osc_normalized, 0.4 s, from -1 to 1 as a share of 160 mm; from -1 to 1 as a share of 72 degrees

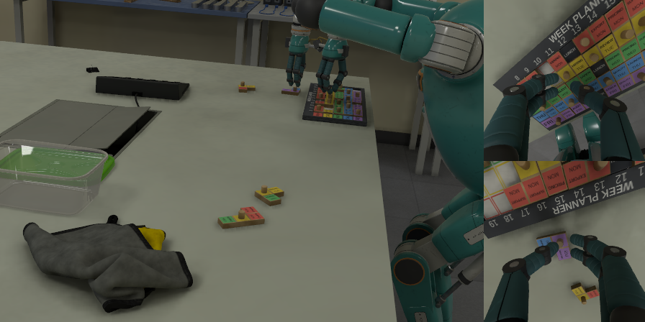R 577 -179 48, -1 0 -100, -1 100 0, 16, tips 0 -17 146, 12 16 147, -12 16 147. L 435 -84 69, 1 0 -100, -41 -91 -1, 16, tips 0 17 145, 12 -16 147, -12 -16 146. Base. Camera -70 1749 539, 36 -86 -36, -91 -41 7

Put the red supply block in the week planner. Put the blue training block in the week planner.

[0.000, 0.000, 0.000, 0.000, 0.000, 0.000, 0.75, 0.000, 0.000, 0.000, 0.000, 0.000, 0.000, 0.000, 0.000, 0.000, -0.024, 0.591, 0.043, 0.004, 0.004, 0.014, 0.75, 0.000, 0.000, 0.000, 0.000, 0.000, 0.000, 0.000, 0.000, 0.000, 0.000, 0.000, 0.000]
